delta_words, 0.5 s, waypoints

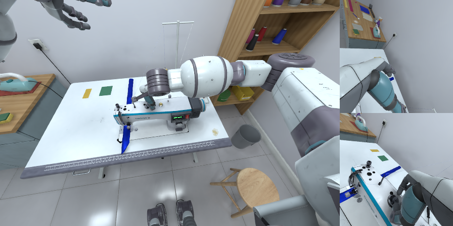R -116 490 419, 0 100 -1, -47 0 88, 15, tips 24 33 133, 26 83 135, 9 54 92. L -262 110 508, 46 43 78, 86 -41 -28, 119, tips 21 14 152, 30 -130 154, 6 -130 154. Base. Head -10 54. Camera 715, 0 81 59, 100 0 0

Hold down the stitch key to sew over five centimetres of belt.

R left 4 up 43 near 19 ccw 1 close 1t500501500i500500500m500500500 L right 0t500500500 B500500500 E499500
